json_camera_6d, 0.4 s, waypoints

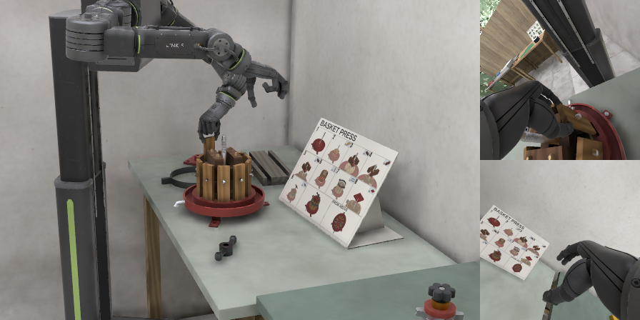R 68 -152 1773, 21 87 45, 92 -33 20, 59, tips 12 4 105, 20 75 105, 6 75 106, -9 34 55, -18 33 50. L -97 -68 2273, -2 95 31, 78 -18 60, 21, tips 13 -16 104, 13 -62 105, 6 -38 53, -9 -36 47, -18 -35 43. Base. Camera 847, 1 -95 -31
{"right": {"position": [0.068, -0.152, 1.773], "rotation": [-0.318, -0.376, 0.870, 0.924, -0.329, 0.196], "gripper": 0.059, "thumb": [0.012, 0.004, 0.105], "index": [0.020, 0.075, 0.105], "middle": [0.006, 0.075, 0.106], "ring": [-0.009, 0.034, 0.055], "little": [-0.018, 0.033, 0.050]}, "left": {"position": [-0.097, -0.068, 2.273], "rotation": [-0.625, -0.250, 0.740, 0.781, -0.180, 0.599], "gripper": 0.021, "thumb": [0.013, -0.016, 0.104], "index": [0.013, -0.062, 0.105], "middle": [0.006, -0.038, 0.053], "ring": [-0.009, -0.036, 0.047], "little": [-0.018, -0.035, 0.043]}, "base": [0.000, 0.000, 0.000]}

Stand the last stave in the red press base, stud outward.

{"right": {"position": [0.068, -0.154, 1.773], "rotation": [-0.319, -0.376, 0.870, 0.924, -0.329, 0.196], "gripper": 0.059, "thumb": [0.012, 0.004, 0.105], "index": [0.020, 0.075, 0.105], "middle": [0.006, 0.075, 0.106], "ring": [-0.009, 0.034, 0.055], "little": [-0.018, 0.033, 0.049]}, "left": {"position": [-0.097, -0.053, 2.276], "rotation": [-0.601, -0.254, 0.758, 0.799, -0.176, 0.575], "gripper": 0.006, "thumb": [0.015, -0.028, 0.102], "index": [0.015, -0.050, 0.103], "middle": [0.006, -0.038, 0.052], "ring": [-0.008, -0.035, 0.047], "little": [-0.018, -0.035, 0.042]}, "base": [0.000, 0.000, 0.000]}
